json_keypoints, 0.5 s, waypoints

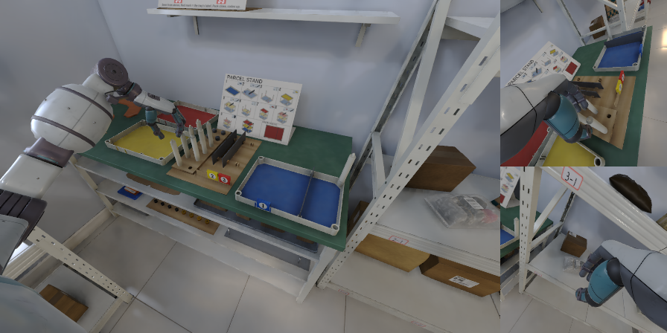R 589 -512 367, 1 1 -100, 100 0 1, 28, tips 21 34 153, 30 82 155, 6 82 155. L 687 577 182, 0 0 -100, -71 70 0, 41, tips 21 -27 153, 33 -88 154, 9 -88 154. Base. Head 23 42. Camera 207 32 595, 69 29 -67, 39 -92 0
{"right": {"points": [587.6, -513.1, 487.4, 565.5, -512.3, 367.1, 613.1, -512.5, 367.8], "thumb": [21.1, 34.1, 153.1], "index": [29.7, 82.3, 154.8], "middle": [5.9, 81.9, 154.5]}, "left": {"points": [687.8, 576.4, 302.3, 665.9, 597.9, 182.4, 709.0, 555.1, 182.3], "thumb": [20.7, -27.3, 153.0], "index": [33.3, -88.4, 154.3], "middle": [9.0, -88.4, 154.1]}, "base": [0.0, 0.0, 0.000], "head": [0.396, 0.734]}

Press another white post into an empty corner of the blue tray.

{"right": {"points": [587.6, -513.0, 487.4, 565.2, -512.3, 367.1, 613.4, -512.4, 367.8], "thumb": [21.1, 33.7, 153.1], "index": [29.7, 82.5, 154.8], "middle": [5.9, 81.3, 153.8]}, "left": {"points": [687.2, 577.3, 273.0, 670.2, 595.4, 153.1, 705.4, 560.5, 153.0], "thumb": [21.1, -33.7, 153.0], "index": [33.3, -82.7, 154.3], "middle": [9.0, -82.9, 154.1]}, "base": [0.0, 0.2, 0.000], "head": [0.398, 0.734]}
